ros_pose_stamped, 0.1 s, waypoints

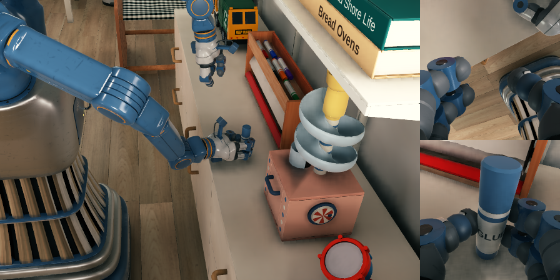R 641 -103 43, 91 38 -19, 39 -92 4, 18, tips 0 -20 115, 14 21 117, -17 20 117. L 559 -2 218, 18 5 -98, -45 -88 -13, 31, tips 0 27 116, 15 -26 117, -16 -26 118. Camera 372 -1107 805, 14 80 -59, 99 -15 3
right_pose: {position: {x: 0.6408, y: -0.1026, z: 0.0433}, orientation: {x: -0.752, y: -0.167, z: -0.627, w: 0.113}}
right_gripper: {position: 0.0176}
right_thumb: {thumb_x: 0.0000, thumb_y: -0.0197, thumb_z: 0.1148}
right_index: {index_x: 0.0135, index_y: 0.0211, index_z: 0.1173}
right_middle: {middle_x: -0.0170, middle_y: 0.0201, middle_z: 0.1171}
left_pose: {position: {x: 0.5591, y: -0.0023, z: 0.2183}, orientation: {x: -0.967, y: 0.236, z: -0.084, w: 0.045}}
left_gripper: {position: 0.0309}
left_thumb: {thumb_x: 0.0000, thumb_y: 0.0275, thumb_z: 0.1161}
left_index: {index_x: 0.0151, index_y: -0.0259, index_z: 0.1172}
left_middle: {middle_x: -0.0155, middle_y: -0.0262, middle_z: 0.1177}

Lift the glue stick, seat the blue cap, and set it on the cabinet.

right_pose: {position: {x: 0.6411, y: -0.1028, z: 0.0429}, orientation: {x: -0.752, y: -0.167, z: -0.627, w: 0.113}}
right_gripper: {position: 0.0036}
right_thumb: {thumb_x: 0.0010, thumb_y: 0.0013, thumb_z: 0.0999}
right_index: {index_x: 0.0127, index_y: 0.0019, index_z: 0.1062}
right_middle: {middle_x: -0.0181, middle_y: 0.0000, middle_z: 0.1041}
left_pose: {position: {x: 0.5596, y: -0.0025, z: 0.2179}, orientation: {x: -0.967, y: 0.236, z: -0.085, w: 0.044}}
left_thumb: {thumb_x: 0.0000, thumb_y: 0.0274, thumb_z: 0.1161}
left_index: {index_x: 0.0167, index_y: -0.0259, index_z: 0.1169}
left_middle: {middle_x: -0.0163, middle_y: -0.0258, middle_z: 0.1169}
